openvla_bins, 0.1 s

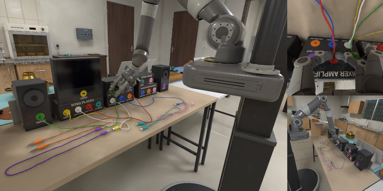R -131 -39 1088, -42 73 54, -65 17 -74, 4, tips 0 -17 159, 30 93 177, 0 9 161, -30 94 177. Base. Camera 437, 4 -95 -32

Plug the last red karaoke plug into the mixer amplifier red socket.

127 128 129 128 128 128 0 128 128 128 128 128 128 128 128 128 128 128 128 128 128 128
